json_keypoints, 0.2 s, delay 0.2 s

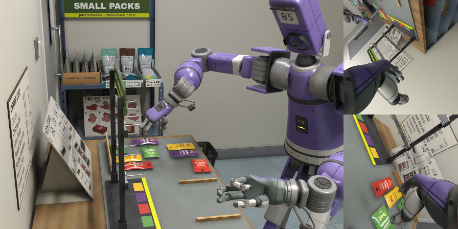R 428 -435 135, -7 -38 -92, 99 -13 -2, 68, tips 15 5 125, 24 88 126, 6 89 126, -10 40 66. L 766 267 252, 99 -11 11, 10 99 11, 40, tips 15 -19 125, 24 -74 125, 7 -74 125, -10 -40 66. Base. Camera 1473 853 757, -63 -71 -31, -75 66 2
{"right": {"points": [435.7, -389.5, 246.0, 383.8, -429.1, 136.1, 471.4, -440.8, 134.4], "thumb": [14.9, 5.1, 124.7], "index": [24.0, 88.5, 125.6], "middle": [6.3, 88.6, 125.7], "ring": [-9.7, 40.2, 66.1]}, "left": {"points": [647.1, 280.5, 238.0, 768.6, 297.0, 254.8, 762.7, 237.5, 248.4], "thumb": [14.8, -18.9, 124.7], "index": [24.2, -73.8, 125.2], "middle": [6.6, -74.3, 125.4], "ring": [-10.0, -40.3, 66.0]}, "base": [0.0, 0.0, 0.000]}

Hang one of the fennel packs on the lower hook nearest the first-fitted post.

{"right": {"points": [397.4, -489.8, 188.9, 356.7, -475.5, 68.5, 435.1, -516.3, 69.6], "thumb": [15.0, 5.4, 124.6], "index": [23.9, 88.6, 125.6], "middle": [6.3, 89.2, 125.9], "ring": [-9.7, 40.0, 66.6]}, "left": {"points": [647.2, 280.4, 238.0, 768.6, 297.2, 254.8, 762.7, 237.5, 248.4], "thumb": [14.1, -19.2, 124.4], "middle": [6.7, -74.5, 125.4], "ring": [-10.0, -40.3, 66.1]}, "base": [0.2, 0.1, 0.000]}
